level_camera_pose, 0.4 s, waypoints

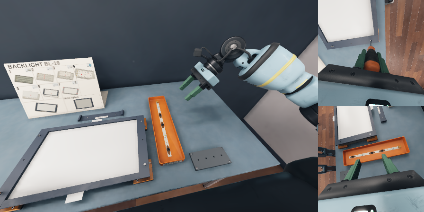R 112 279 365, -64 76 -11, -18 -1 98, 62. L -514 294 43, 1 100 1, -20 1 -98, 29. Base. Head -10 45. Camera 492, 0 70 71, 100 0 0
R528570341436576489482499598062 L371574261501600501480501402029 B500500500 E500500

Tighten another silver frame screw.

L372573261500600501415501447000
